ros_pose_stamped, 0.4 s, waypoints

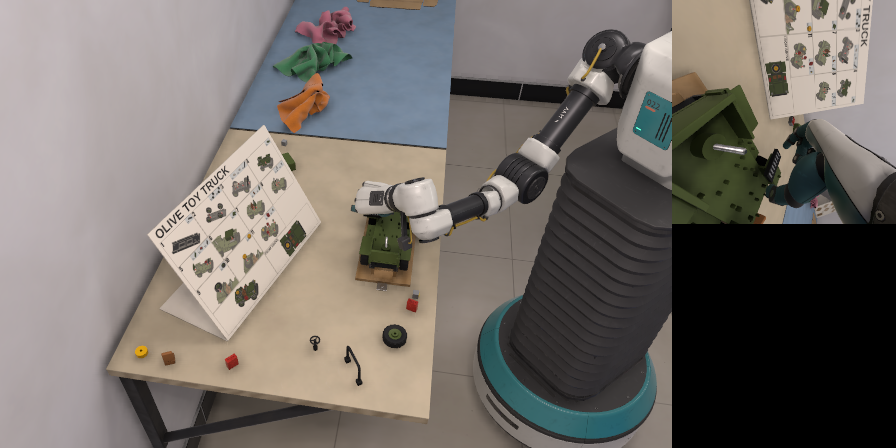R 561 -348 877, -44 -47 -77, 74 -68 0, 39, tips 15 10 125, 15 84 126, 6 44 74, -10 40 66, -22 39 59. Base. Camera 1227 497 1877, -39 -60 -70, -83 56 -1
pose: {position: {x: 0.5613, y: -0.3483, z: 0.8765}, orientation: {x: 0.860, y: 0.378, z: -0.314, w: 0.136}}
gripper: {position: 0.0394}
thumb: {thumb_x: 0.0149, thumb_y: 0.0095, thumb_z: 0.1246}
index: {index_x: 0.0150, index_y: 0.0841, index_z: 0.1256}
middle: {middle_x: 0.0060, middle_y: 0.0437, middle_z: 0.0740}
ring: {ring_x: -0.0096, ring_y: 0.0401, ring_z: 0.0660}
little: {little_x: -0.0216, little_y: 0.0390, little_z: 0.0591}
base: {forward: 0.0000, left: 0.0000, turn_left: 0.000}

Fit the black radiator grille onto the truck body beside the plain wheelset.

pose: {position: {x: 0.5616, y: -0.3491, z: 0.8618}, orientation: {x: 0.860, y: 0.379, z: -0.313, w: 0.136}}
gripper: {position: 0.0396}
thumb: {thumb_x: 0.0148, thumb_y: 0.0101, thumb_z: 0.1246}
index: {index_x: 0.0150, index_y: 0.0843, index_z: 0.1256}
middle: {middle_x: 0.0060, middle_y: 0.0443, middle_z: 0.0743}
ring: {ring_x: -0.0095, ring_y: 0.0401, ring_z: 0.0660}
little: {little_x: -0.0214, little_y: 0.0389, little_z: 0.0588}
base: {forward: -0.0001, left: 0.0001, turn_left: 0.000}
